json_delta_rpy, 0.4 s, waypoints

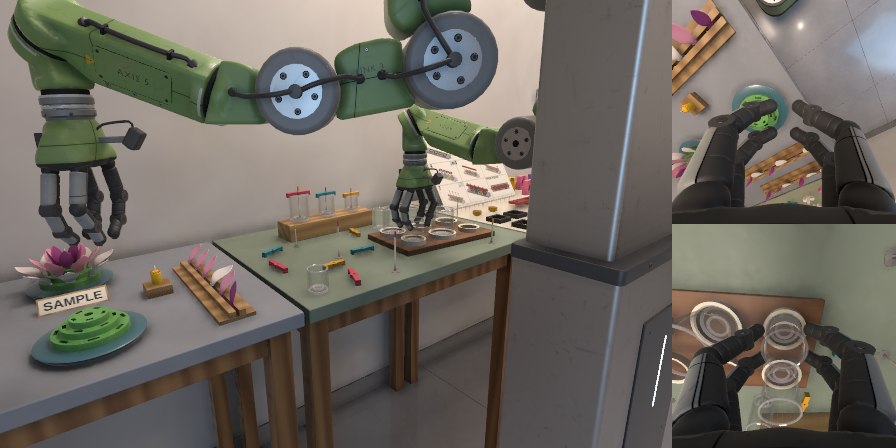R 429 -203 872, 0 0 -100, 1 100 0, 42, tips 19 -29 146, 18 30 146, -18 30 147, -18 -28 146. L 319 514 1006, 0 0 -100, -80 60 0, 16, tips 18 16 146, 18 -16 146, -18 -16 146, -18 16 146. Base. Camera -314 540 1149, 80 -54 -26, -56 -82 -4

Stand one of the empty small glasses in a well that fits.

{"right": {"position": {"x": -0.2, "y": 1.7, "z": 21.9}, "grip": 0.40, "thumb": {"thumb_x": 0.0, "thumb_y": -3.6, "thumb_z": 0.0}, "index": {"index_x": 0.0, "index_y": 4.0, "index_z": 0.0}, "middle": {"middle_x": 0.0, "middle_y": 3.0, "middle_z": 0.0}, "ring": {"ring_x": 0.0, "ring_y": -5.0, "ring_z": 0.0}}, "left": {"position": {"x": -0.1, "y": -0.2, "z": 0.1}, "grip": 0.13, "index": {"index_x": 0.0, "index_y": -0.9, "index_z": -0.3}, "middle": {"middle_x": 0.0, "middle_y": -0.9, "middle_z": -0.3}, "ring": {"ring_x": 0.0, "ring_y": 0.9, "ring_z": -0.3}}, "base": {"forward": 0.1, "left": 0.1, "turn_left": 0.0}}
